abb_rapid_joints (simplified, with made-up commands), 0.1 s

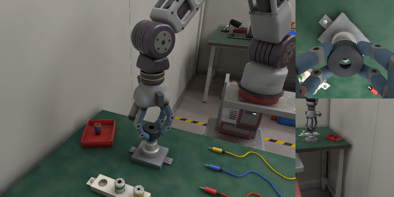R joints 34 33 102 0 46 -170, 767 -311 863, 0 1 -100, -72 70 1, 30, tips 19 -22 146, 18 24 146, -18 24 146, -18 -22 146. Torso joints 336. Base. Camera 1200 -150 1213, -82 -33 -48, -38 93 1
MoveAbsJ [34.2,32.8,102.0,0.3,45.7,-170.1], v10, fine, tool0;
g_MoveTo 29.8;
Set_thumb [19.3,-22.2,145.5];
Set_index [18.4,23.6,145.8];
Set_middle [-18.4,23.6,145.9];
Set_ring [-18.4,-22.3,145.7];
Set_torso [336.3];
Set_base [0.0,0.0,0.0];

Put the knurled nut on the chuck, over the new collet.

MoveAbsJ [34.2,33.9,102.3,0.3,44.2,-170.2], v80, fine, tool0;
g_MoveTo 15.0;
Set_thumb [18.2,11.4,128.0];
Set_index [19.4,-23.4,116.8];
Set_middle [-17.4,-24.4,116.9];
Set_ring [-17.4,23.7,117.7];
Set_base [0.0,0.2,0.0];
